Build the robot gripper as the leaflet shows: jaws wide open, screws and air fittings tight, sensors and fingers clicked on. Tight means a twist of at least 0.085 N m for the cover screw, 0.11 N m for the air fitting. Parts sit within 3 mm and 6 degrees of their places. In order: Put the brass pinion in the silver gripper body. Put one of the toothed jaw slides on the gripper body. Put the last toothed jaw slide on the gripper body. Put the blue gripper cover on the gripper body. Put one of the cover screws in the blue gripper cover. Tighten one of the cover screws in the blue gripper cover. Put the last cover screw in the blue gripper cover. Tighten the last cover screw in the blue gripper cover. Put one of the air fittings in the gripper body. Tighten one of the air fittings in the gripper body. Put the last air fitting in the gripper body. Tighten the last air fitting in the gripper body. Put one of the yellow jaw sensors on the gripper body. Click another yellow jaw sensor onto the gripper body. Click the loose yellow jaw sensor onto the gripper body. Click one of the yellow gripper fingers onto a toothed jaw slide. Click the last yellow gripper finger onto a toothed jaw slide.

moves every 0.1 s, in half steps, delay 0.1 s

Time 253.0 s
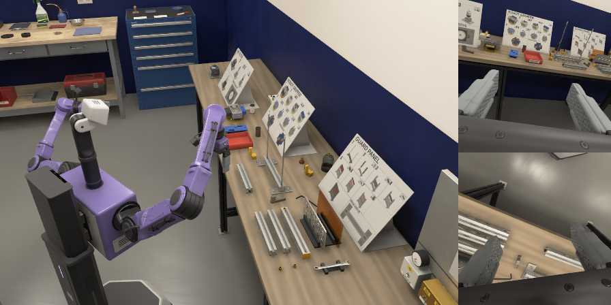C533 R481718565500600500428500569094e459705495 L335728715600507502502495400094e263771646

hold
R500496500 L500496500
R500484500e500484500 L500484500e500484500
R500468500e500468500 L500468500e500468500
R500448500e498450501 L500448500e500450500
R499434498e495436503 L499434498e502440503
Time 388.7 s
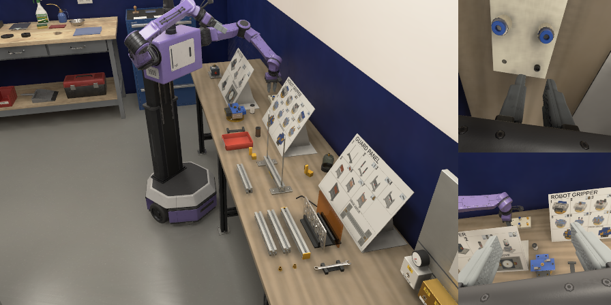C533 R488646776579557523527500404094e387641709 L563770852496598519402500483026e518681901

hold
hold
L497520499
L497538499
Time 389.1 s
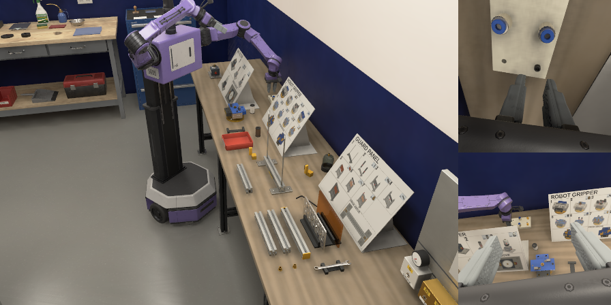C533 R488646776579557523527500404094e387641709 L563770853496598519402500482026e518681901

L497546499
L497538499
L498524501
hold
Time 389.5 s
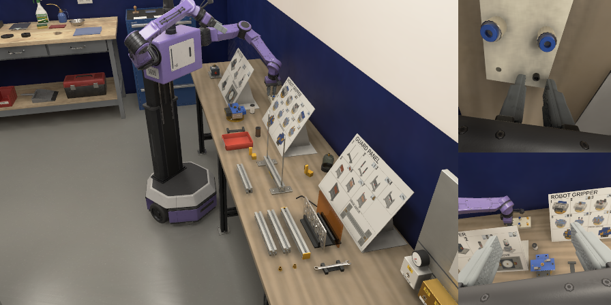C533 R488646776579557523527500404094e387641709 L563776852496598519402499482026e519682899

hold
hold
hold
L502500499500498500474
hold
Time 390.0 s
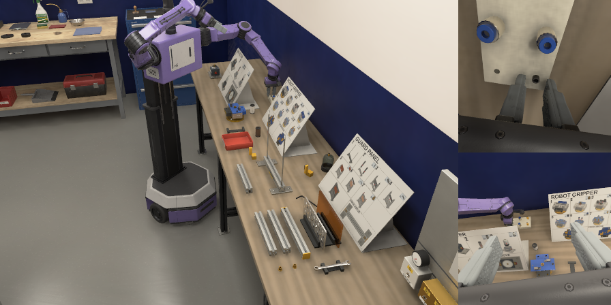C533 R488646776579557523527500404094e387641709 L563778853496598519402500482026e519682899

hold
hold
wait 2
L499470498
L499440496499502498500
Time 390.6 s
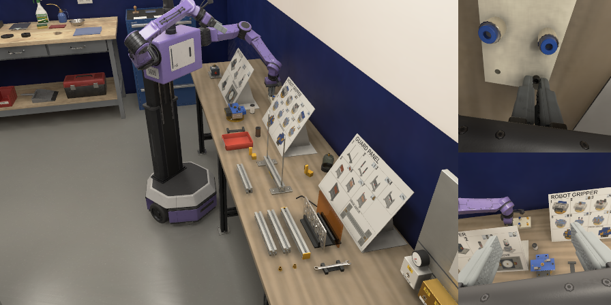C533 R488646776579557523527500404094e387641709 L563778853496598519402500481009e519682899

L499408484497506499500
L499392469494512499500
L500382450490520499500
L503376428487526499500
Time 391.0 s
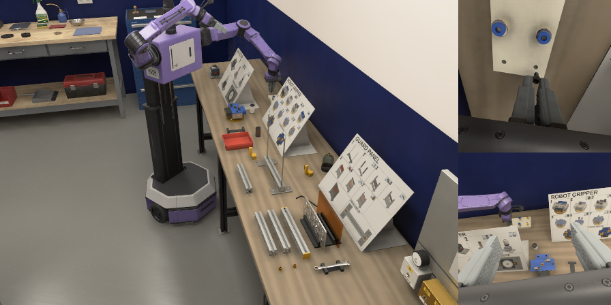C533 R488646776579557523527500404094e388641709 L563769851497598518401500483009e517680902

L503370407483532499500
L502366391478536500500e512472475
L496368378474534501500
L488372371472526502500
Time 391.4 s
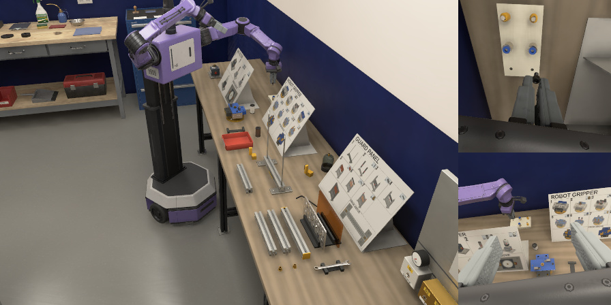C533 R488646776579557523527500404094e387641709 L564750840500599511400500497009e517675901

L472388360472506504500
L456406351473484506500
L436430346478464510500
L420450347485452510500
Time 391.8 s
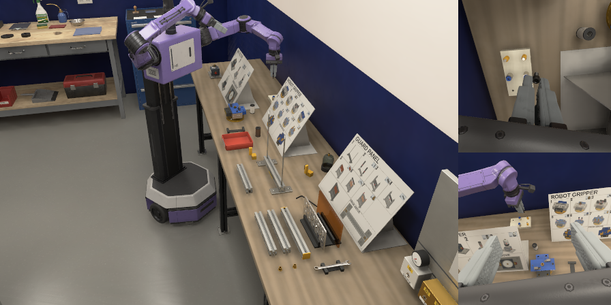C533 R488646776579557523527500404094e388641709 L561729817499600495400500506009e521671894

L394480366497450509500
L373508392508454509500
L354538422516458506500
L345560447521462506500e514512435
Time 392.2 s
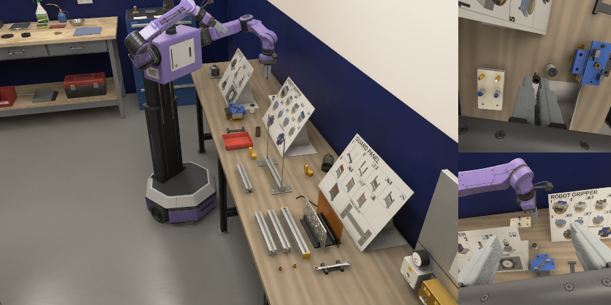C533 R488646776579557523527500404094e388641709 L547723796497599490402495482009e524667881

L342578473522466504500e513522443
L345588495524470503500
L355598524524478503500
L369604549524486503500
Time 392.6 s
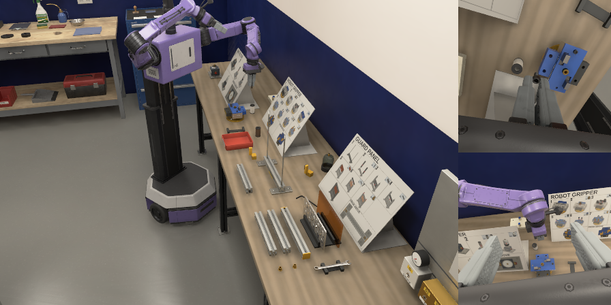C533 R488646776579557523527500404094e388641709 L523734789495600501407496463009e526669872

L387606568522494504500
L406604572519500504500
L433592561514502503500
L455578544509502503500
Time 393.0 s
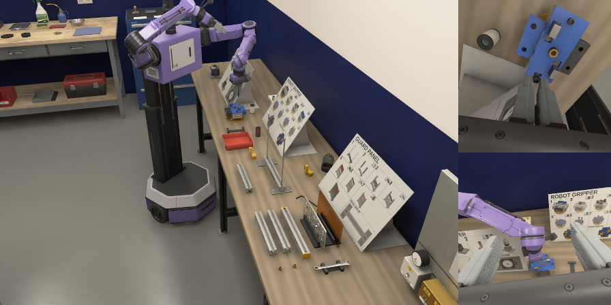C533 R488646776579557523527500404094e388641709 L505750797493599513409499458009e527674869

L475552524
L488530511
hold
hold
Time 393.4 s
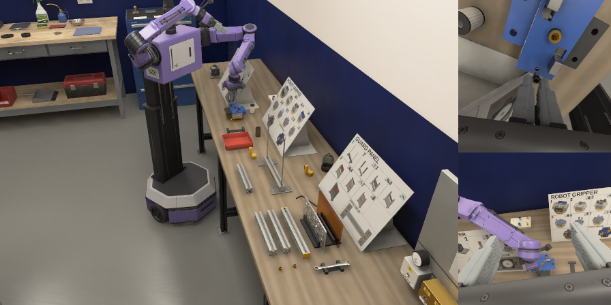C533 R488646776579557523527500404094e388641709 L499760802492598517409500458009e528678868

hold
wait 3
L500502500
L500504500
L500506500
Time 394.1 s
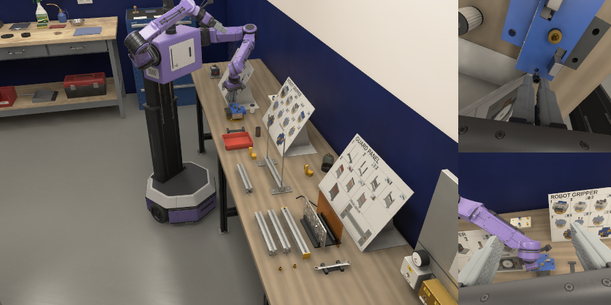C533 R488646776579557523527500404094e387641709 L499761802492598517409500458009e528679868

L500508500
L500510500
L500512500
L500512500
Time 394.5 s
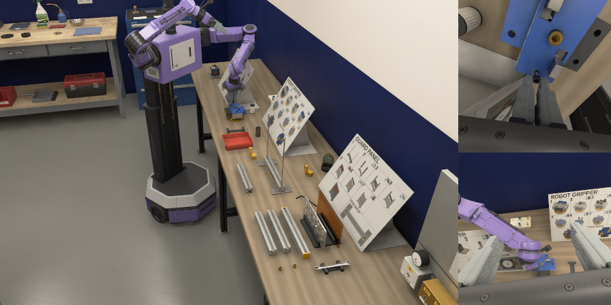C533 R488646776579557523527500404094e387641709 L499762802492598517409500458009e528679868

L500512500
L500512500
L500512500
hold
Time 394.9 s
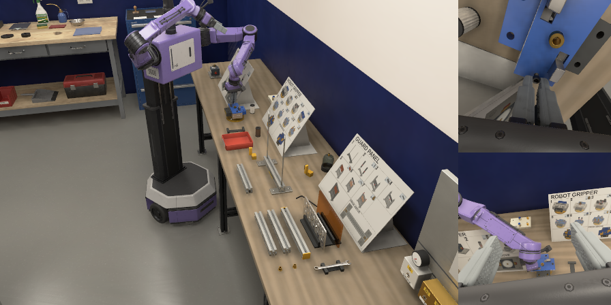C533 R488646776579557523527500404094e387641709 L499764802492598517409500458009e528680868

L500506500
hold
hold
L503502501500550500500
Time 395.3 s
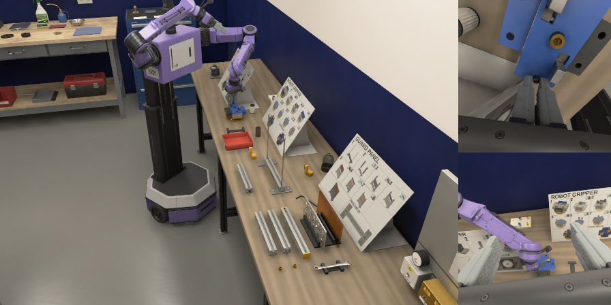C533 R488645776579557523527500404094e388641709 L499764802492598517409500458009e528680868

L508502502500600500500
L512502499500642500500
L513502498500660500500
L513502494500666500500e496460476
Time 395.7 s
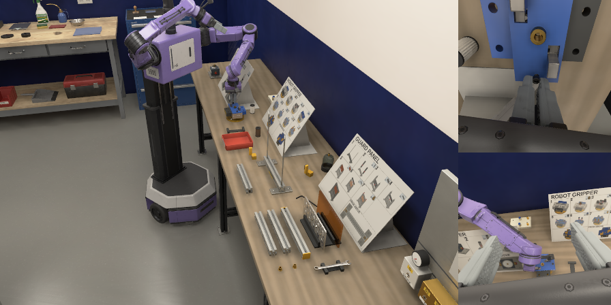C533 R488646776579557523527500404094e388641709 L500764803501598519400500505009e528677864

L512502492500668500500
L509502489501668502500
L507502488501670502500
L503502486501670502500
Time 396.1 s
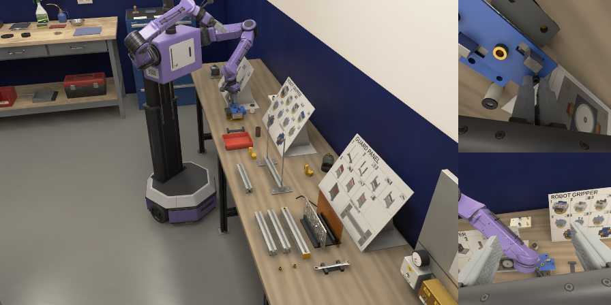C533 R488646776579557523527500404094e388641709 L502764802515598511441500581009e527670861

L500502486500662500500
L498502489502620499500
L498502494500562500510
L498502501501482504506e502512503
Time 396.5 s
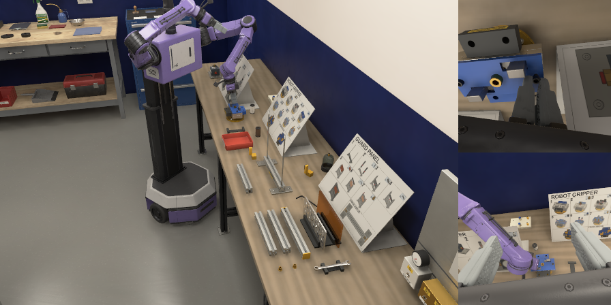C533 R488646776579557523527500404094e387641709 L503764800519598498510500600009e526664863

L500500507501414509500
L499500513499366513500
L497502514496344512500
L494502513493336512500
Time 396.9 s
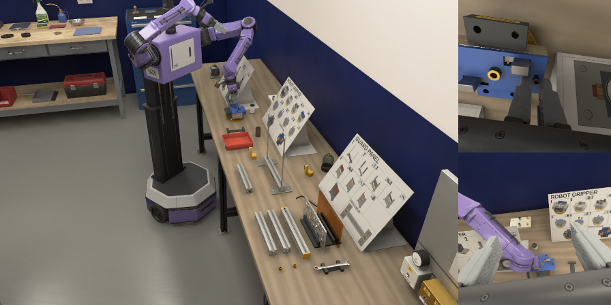C533 R488646776579557523527500404094e387641709 L502765801514599503475500597015e526667863

L491502511491334511500e505550540
L488502508488332508500e504550550
L487502506487332506500e501550552
L486502504487332502500e499548549
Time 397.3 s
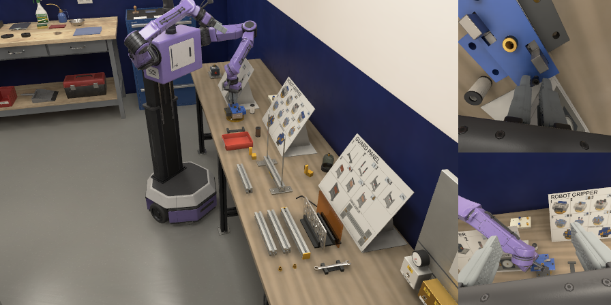C533 R488646776579557523527500404094e387641709 L501765802503600506409501542015e527674869

L487502502487340499500
L490500499490382499500
L494500499494438499485
L502500499497520499500
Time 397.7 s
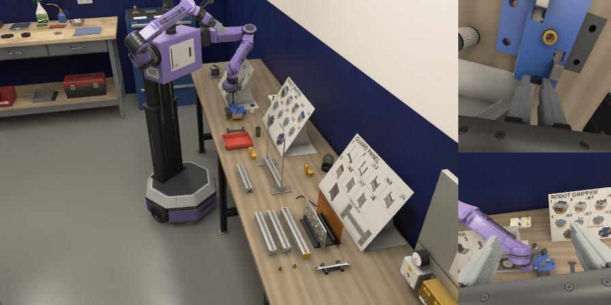C533 R488646776579557523527500404094e388641709 L499765803500600501406500466012e527681875

L507500500500588500500
L512500499500634500500
L512500497500656500500
L511500495500664500500
